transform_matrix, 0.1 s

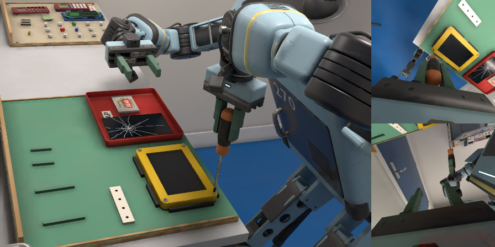R 430 -149 216, -2 100 0, -100 -2 1, 56. L 323 74 192, 0 1 -100, 43 -90 -1, 29. Base. Camera 758 813 708, -36 -78 -52, -93 35 13
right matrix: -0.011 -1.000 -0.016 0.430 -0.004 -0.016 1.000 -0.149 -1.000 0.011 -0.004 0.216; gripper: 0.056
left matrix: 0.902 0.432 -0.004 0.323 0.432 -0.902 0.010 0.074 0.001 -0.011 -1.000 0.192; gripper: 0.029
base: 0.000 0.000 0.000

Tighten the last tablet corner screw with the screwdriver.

right matrix: -0.012 -1.000 -0.016 0.430 -0.003 -0.016 1.000 -0.149 -1.000 0.012 -0.003 0.215
left matrix: 0.999 -0.033 0.001 0.323 -0.033 -0.999 0.011 0.074 0.001 -0.011 -1.000 0.191; gripper: 0.000
